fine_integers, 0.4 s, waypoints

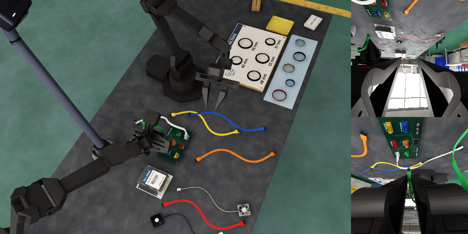R 187 143 146, -7 71 -70, -99 -14 -4, 5. L 305 293 234, 22 -79 -57, 97 26 1, 29. Camera 643 -285 1234, -35 40 -85, 82 57 -7
18746,14303,14604,-18954,16100,7559,535,30499,29305,23393,13888,18012,-7145,2945

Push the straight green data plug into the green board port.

19344,17214,8521,-18918,16329,7939,0,30494,29304,23392,13854,18015,-7115,2911
